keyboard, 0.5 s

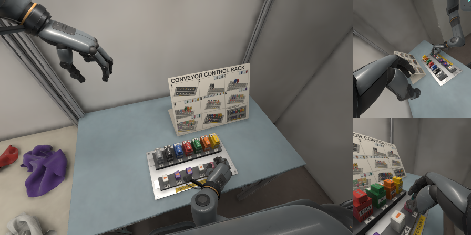R 155 646 260, -2 77 64, 83 -34 43, 15, tips 18 31 123, 25 63 124, 6 64 125, -13 42 61. L -226 271 355, -1 100 0, -97 -1 -23, 44, tips 17 -17 123, 26 -77 124, 6 -77 125, -13 -40 67. Base. Camera 1598, 0 79 62, 100 0 0

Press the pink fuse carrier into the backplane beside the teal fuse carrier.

R> d21 r11 w19 k5 z32 thumb 0 -17 0 index 1 18 0 middle 0 17 0 ring 0 -1 4 L> x1
